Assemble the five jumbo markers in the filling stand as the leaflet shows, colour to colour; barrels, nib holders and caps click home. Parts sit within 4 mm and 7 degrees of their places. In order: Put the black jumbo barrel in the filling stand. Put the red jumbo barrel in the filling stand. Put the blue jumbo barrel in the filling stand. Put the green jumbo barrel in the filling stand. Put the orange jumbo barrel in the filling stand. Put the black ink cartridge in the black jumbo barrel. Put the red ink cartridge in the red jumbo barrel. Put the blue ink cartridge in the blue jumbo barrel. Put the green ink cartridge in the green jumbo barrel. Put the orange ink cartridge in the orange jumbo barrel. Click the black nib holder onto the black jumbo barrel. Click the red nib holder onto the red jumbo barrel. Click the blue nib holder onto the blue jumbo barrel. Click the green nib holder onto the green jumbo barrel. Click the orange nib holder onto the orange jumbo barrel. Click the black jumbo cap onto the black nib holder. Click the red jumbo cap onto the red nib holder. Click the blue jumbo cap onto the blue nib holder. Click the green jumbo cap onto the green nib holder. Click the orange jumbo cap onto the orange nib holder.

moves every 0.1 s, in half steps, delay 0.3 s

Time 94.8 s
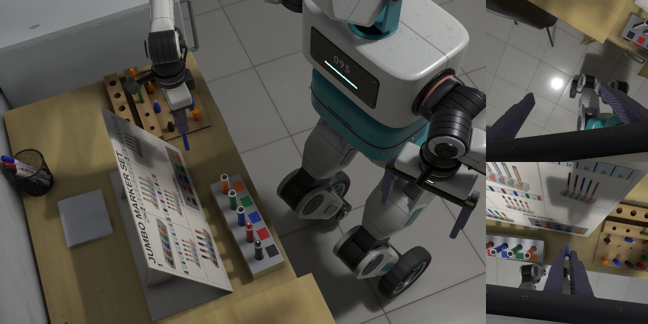C557 R450802465500600501463499593011e443746538 L566779394500600500416500554128e631747378

R561486420497498499500e521486416
R561486420500496500500e529486417
R561488423e534486418
R556492428e535490427
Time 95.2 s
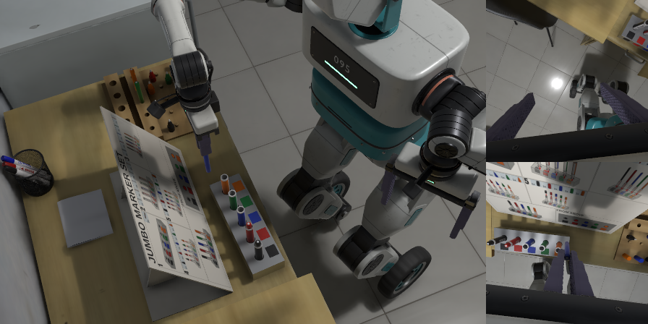C557 R464800447500600501462499592011e446742519 L566779394500600500416500554128e631747378

R548494437497500499500e533492440
R534498456
R519504474
R507504489
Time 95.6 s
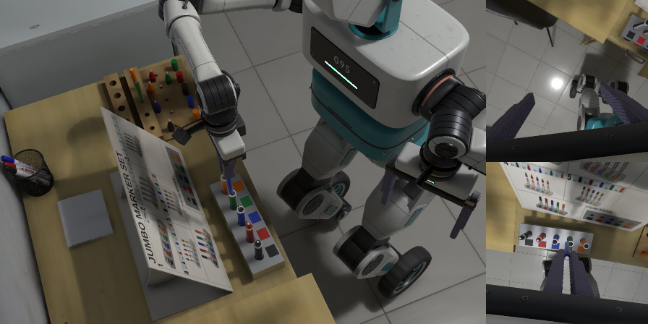C557 R475798433500600501460499592011e452740505 L566779394500600500416500554128e631747378

hold
R500500500
hold
R500502500
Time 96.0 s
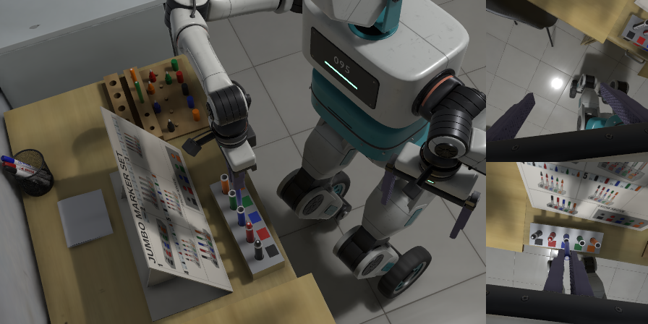C557 R479798428500600500460500592011e456740498 L566779394500600500416500554128e631747378

R503510501498498501500
R504520502497498502500
R501524502
R500522500
R499520498
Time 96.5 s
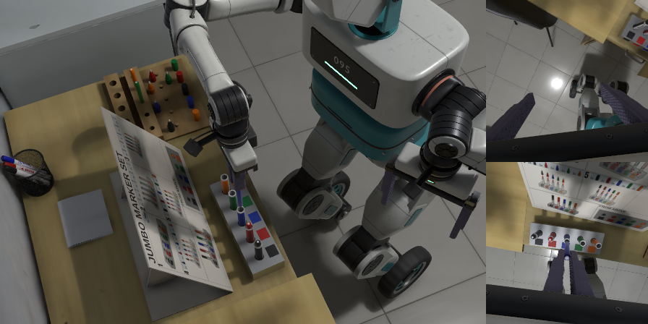C557 R479800428499600499460501591011e455741499 L566779394500600500416500554128e631747378

R500520500
R498518501
R498516501
R500510500
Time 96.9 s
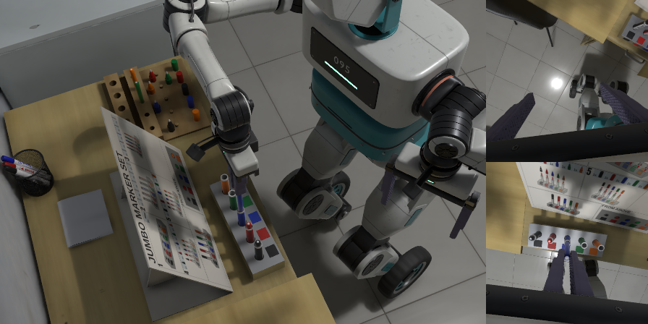C557 R479804428499600499460501591011e455743499 L566779394500600500416500554128e631747378

hold
hold
R500512500
R500526500
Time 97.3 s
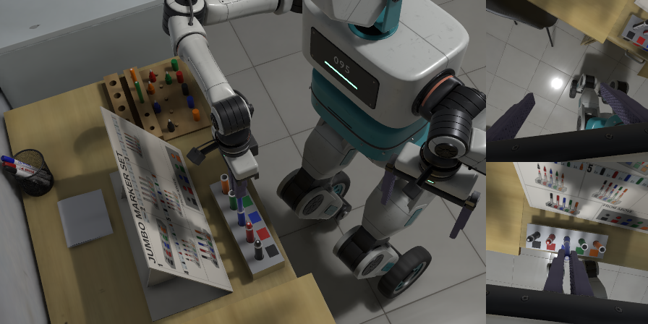C557 R479807428499600499460501591011e454744499 L566779394500600500416500554128e631747378

R499548498
R499564498
R500564500
R500556500
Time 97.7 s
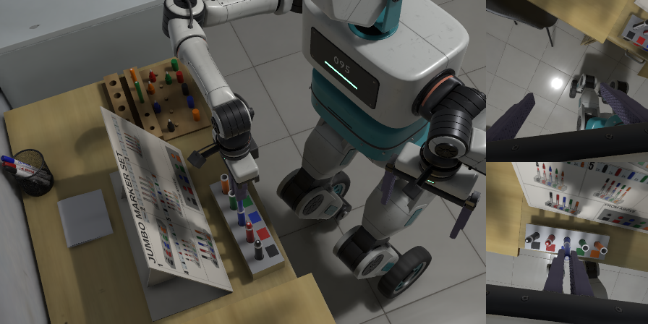C557 R479813428499600499460501592011e453747499 L566779394500600500416500554128e631747378

R500542500
R500524500
R500510500
hold
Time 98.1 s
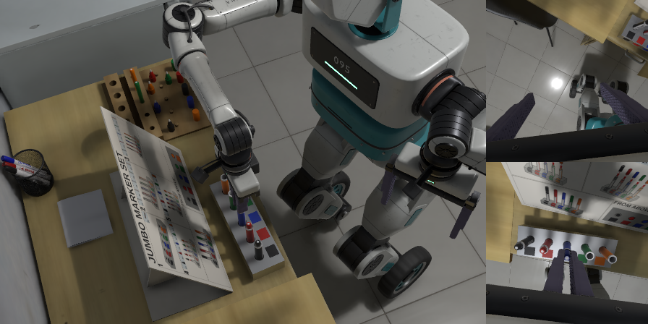C557 R479826428499600499460501591011e452753498 L566779394500600500416500554128e631747378

R500502500
hold
R500502500500500500523
hold
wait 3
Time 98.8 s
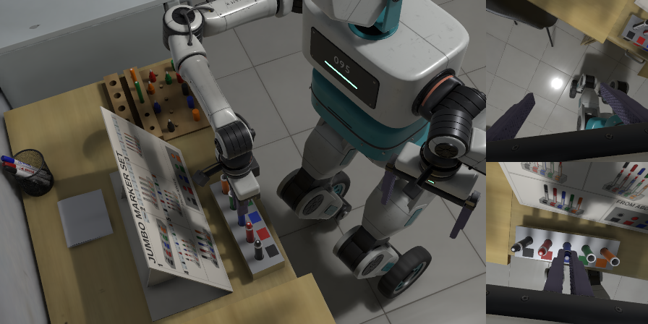C557 R479827428499600499460501591011e452754498 L566779394500600500416500554128e631747378

hold
R500498500
R500488500
R498474501
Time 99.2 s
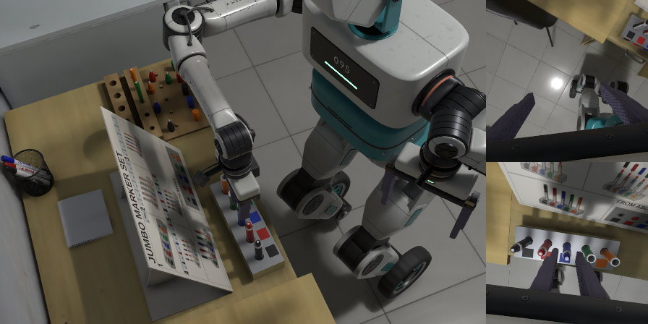C557 R479827428499600499460501591034e452754498 L566779394500600500416500554128e631747378

R492454510
R482440525
R467448549
R450470571502502499500
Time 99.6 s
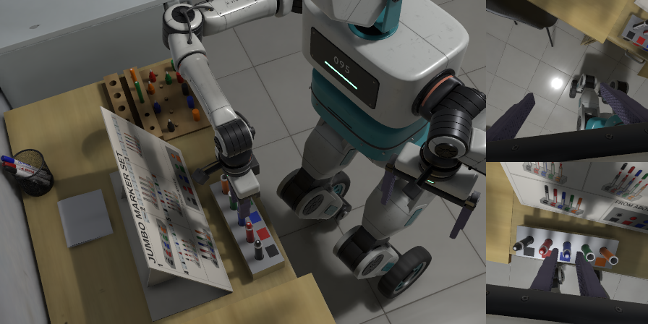C557 R479824428499600499460501591034e452753499 L566779394500600500416500554128e631747378

R442488581e468492585
R440500582502502499500e471498591
R440506582e477504589
R440508582
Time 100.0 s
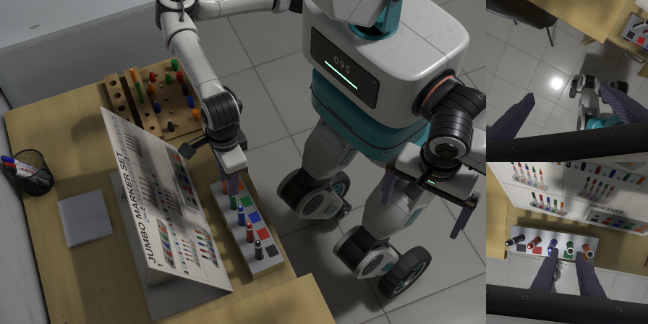C557 R472814438499600499460501592034e448748510 L566779394499600500416500554128e631747378

R440506582502502499500
R441506583
R441506583
R442504581501502502500
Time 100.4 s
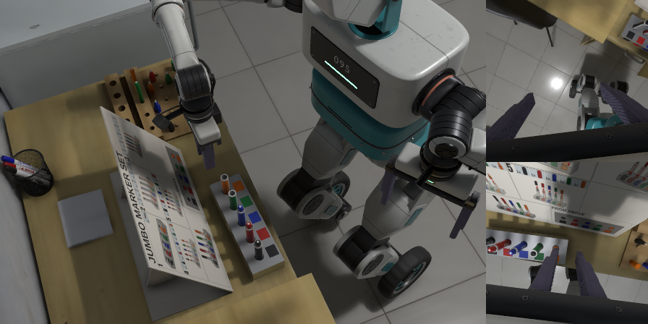C557 R458814456500600499461501592034e443749531 L566779394499600500416499554128e631747378

R442504581
R440506582
R440506582502502499500
R441506583e523508568
